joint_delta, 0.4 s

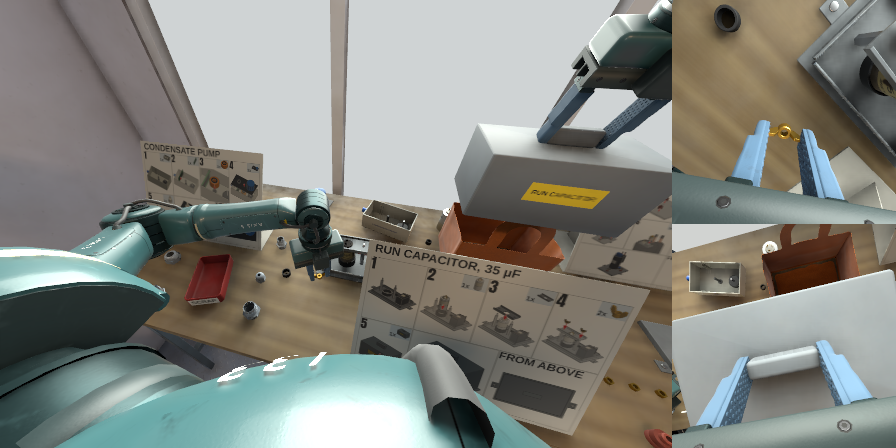R joints 123 37 -95 89 -76 93 45, 511 -169 1293, 30 4 -95, 12 -99 0, 59. L joints 55 47 -70 115 -114 93 103, 389 182 939, 0 0 -100, 63 -77 0, 28. Torso joints 487. Base. Head 21 44. Camera 106 29 1419, 67 26 -69, 36 -93 0

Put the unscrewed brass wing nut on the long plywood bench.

R501500500500500500500490 L459512451483443428343472 B500500500
